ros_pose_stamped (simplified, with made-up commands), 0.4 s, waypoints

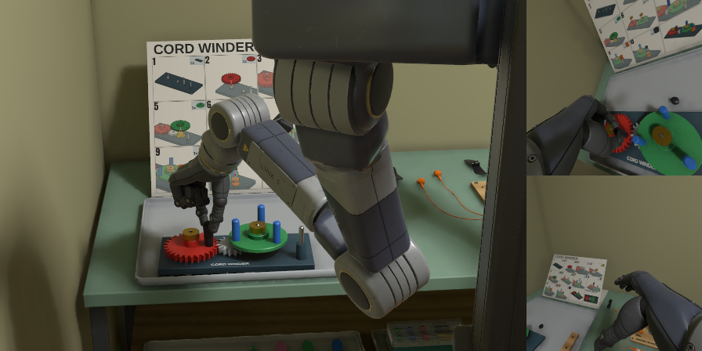R 567 -12 1089, 16 68 -72, 92 15 35, 96, tips 15 -12 123, 21 106 124, 4 106 125, -13 107 122, -28 104 102. L 451 431 875, 1 0 -100, -69 -72 0, 5, tips 15 -32 124, 16 -59 125, 6 -45 63, -10 -42 56, -22 -42 51. Base. Camera -781 150 1499, 91 14 -40, 15 -99 -1
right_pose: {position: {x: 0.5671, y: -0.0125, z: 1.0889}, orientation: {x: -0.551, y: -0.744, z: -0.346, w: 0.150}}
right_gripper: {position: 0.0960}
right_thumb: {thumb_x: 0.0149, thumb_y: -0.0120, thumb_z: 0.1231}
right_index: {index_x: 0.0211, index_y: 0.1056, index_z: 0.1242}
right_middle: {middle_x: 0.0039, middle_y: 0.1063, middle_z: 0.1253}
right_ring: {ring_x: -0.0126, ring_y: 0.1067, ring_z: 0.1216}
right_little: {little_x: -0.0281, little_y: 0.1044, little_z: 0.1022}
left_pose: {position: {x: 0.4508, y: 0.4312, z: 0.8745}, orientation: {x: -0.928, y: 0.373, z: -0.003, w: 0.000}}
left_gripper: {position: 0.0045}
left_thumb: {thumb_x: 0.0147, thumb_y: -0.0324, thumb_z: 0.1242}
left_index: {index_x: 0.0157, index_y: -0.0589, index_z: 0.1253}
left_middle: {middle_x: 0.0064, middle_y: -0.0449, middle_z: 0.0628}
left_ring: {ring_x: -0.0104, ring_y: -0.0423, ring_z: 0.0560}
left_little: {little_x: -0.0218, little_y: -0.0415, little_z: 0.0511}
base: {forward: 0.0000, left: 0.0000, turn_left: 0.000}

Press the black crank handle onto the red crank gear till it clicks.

left_pose: {position: {x: 0.4560, y: 0.4318, z: 0.8748}, orientation: {x: -0.955, y: 0.297, z: -0.003, w: -0.001}}
left_gripper: {position: 0.0000}
left_thumb: {thumb_x: 0.0177, thumb_y: -0.0434, thumb_z: 0.1213}
left_index: {index_x: 0.0174, index_y: -0.0480, index_z: 0.1214}
left_middle: {middle_x: 0.0063, middle_y: -0.0450, middle_z: 0.0633}
left_ring: {ring_x: -0.0106, ring_y: -0.0425, ring_z: 0.0557}
left_little: {little_x: -0.0213, little_y: -0.0409, little_z: 0.0512}
base: {forward: 0.0001, left: 0.0001, turn_left: 0.000}
